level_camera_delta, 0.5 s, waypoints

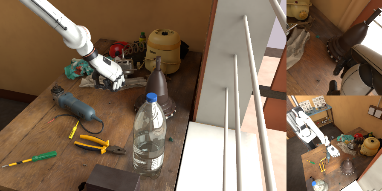R -139 659 999, -12 99 8, 99 12 3, 5, tips 24 47 155, 25 86 157, 9 61 105, -14 57 94, -31 55 84. Base. Camera 1511, 2 56 83, 100 -3 0

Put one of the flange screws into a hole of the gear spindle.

R500511498519497501499t500500500i499499500m500500500r500500500l501500500 B500500500
